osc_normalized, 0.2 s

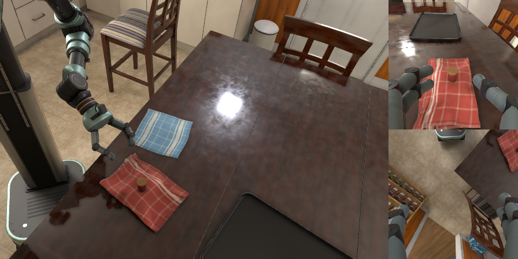R 622 10 1448, 0 0 -100, 0 100 0, 126, tips 0 -75 146, 12 74 147, -12 74 147. L 418 384 1077, 77 44 -47, 50 -87 0, 57, tips 0 38 145, 12 -37 146, -12 -36 146. Camera 989 332 1812, -59 30 -75, 34 93 11

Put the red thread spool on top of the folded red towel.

done
